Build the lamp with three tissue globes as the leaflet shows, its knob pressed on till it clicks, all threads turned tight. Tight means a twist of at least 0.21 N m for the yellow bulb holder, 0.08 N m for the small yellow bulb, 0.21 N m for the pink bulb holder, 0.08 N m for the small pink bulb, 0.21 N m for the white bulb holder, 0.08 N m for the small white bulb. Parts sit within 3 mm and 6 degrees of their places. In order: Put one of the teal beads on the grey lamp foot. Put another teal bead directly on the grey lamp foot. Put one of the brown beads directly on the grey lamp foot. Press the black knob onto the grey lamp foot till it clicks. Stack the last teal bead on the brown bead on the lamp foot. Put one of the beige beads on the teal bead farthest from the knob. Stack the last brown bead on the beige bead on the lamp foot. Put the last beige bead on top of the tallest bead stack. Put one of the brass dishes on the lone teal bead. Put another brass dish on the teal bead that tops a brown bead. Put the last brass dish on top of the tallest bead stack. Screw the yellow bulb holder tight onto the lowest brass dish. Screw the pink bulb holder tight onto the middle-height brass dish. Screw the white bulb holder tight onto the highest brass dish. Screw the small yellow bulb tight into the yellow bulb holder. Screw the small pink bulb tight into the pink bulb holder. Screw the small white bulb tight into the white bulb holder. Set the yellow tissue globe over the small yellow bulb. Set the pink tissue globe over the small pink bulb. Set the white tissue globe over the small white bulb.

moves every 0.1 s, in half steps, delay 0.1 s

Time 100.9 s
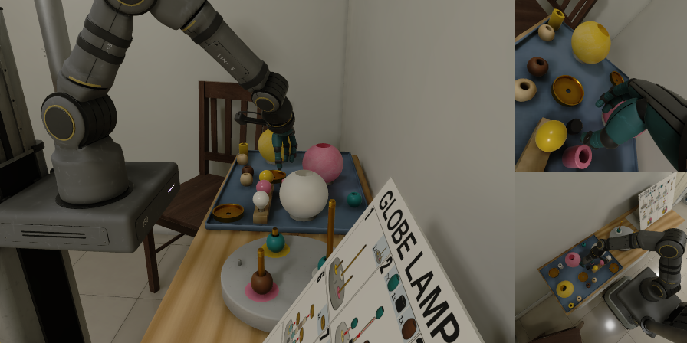C522 R513584467500600500542500591043t512512604i518567605m503568605e451487417

hold
hold
hold
R502516498t500501500i500499500m501498500
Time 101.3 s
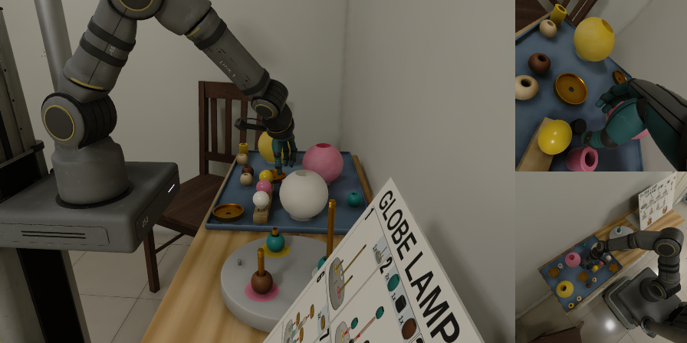C522 R513586467500600500542500591043t512512604i518567605m503568605e451487417

R502534498
R502546498m500498500
R500546498
R500538498
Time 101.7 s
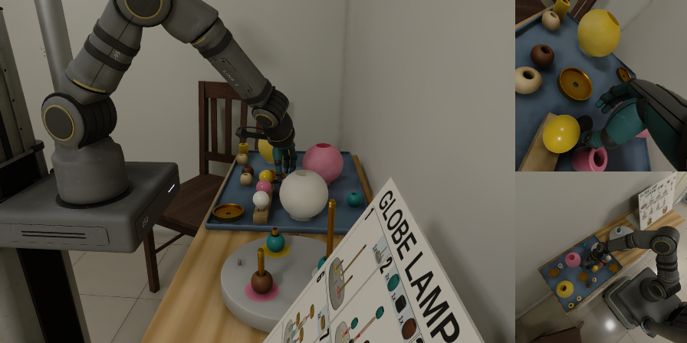C522 R513592467500600500542500591041t512513604i518566605m503566605e456491415

R500530500
R500516500
hold
hold
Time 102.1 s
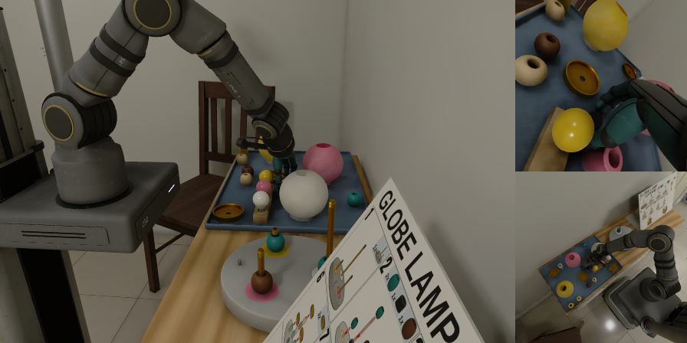C522 R513596467500600500542500591041t512513604i518566605m503566605e458493414

hold
hold
R500500498
R498500498
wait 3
Rt500503500i500497500m500498500
Rt500505500i500495500m500495500
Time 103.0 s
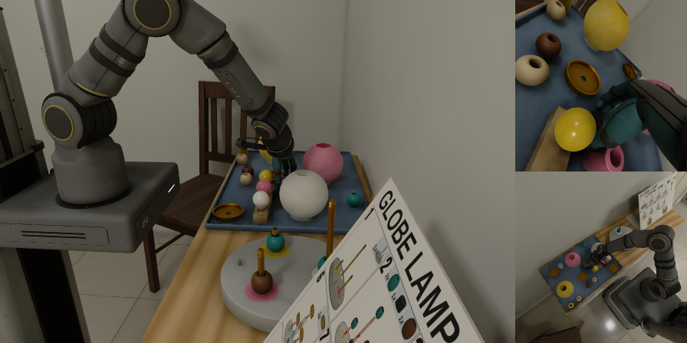C522 R513597467500600500542500591041t512513604i518566605m503565605e458493413

Ri500495500
Rt500504500i500494500m500495500
Rt500504500i500495500m500495500
Rt500504500i500494500m500495500
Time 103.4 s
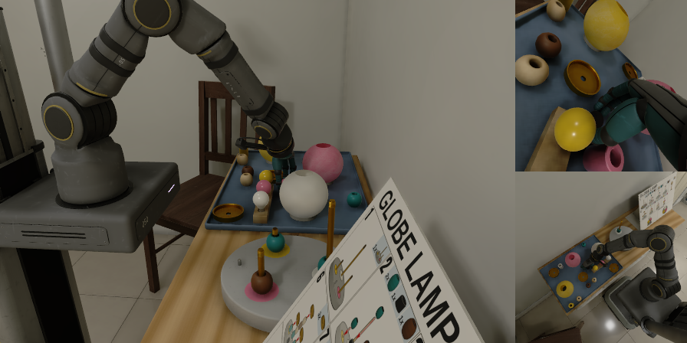C522 R513597467500600500542500591028t512518605i518559605m503559605e458493413

Rt500504500i500494500m500495500
Rt500504500i500494500m500495500
Rt501500500m500495500
Rt500504499i499497499m500500499
